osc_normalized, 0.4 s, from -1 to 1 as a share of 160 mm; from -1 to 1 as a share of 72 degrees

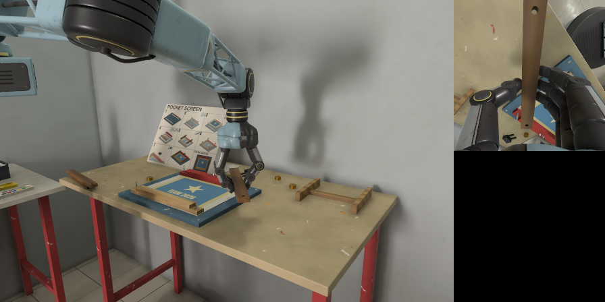R 640 -186 114, 0 -1 -100, -91 42 0, 24, tips 0 -24 175, 30 23 178, 0 23 177, -30 22 177. Camera 169 -948 433, 48 84 -25, 86 -50 -2

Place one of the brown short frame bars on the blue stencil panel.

[0.016, 0.424, -0.005, -0.004, -0.004, -0.381, 0.88, 0.000, 0.000, 0.000, 0.000, 0.000, 0.000, 0.000, 0.000, 0.000, 0.000, 0.000, 0.000]
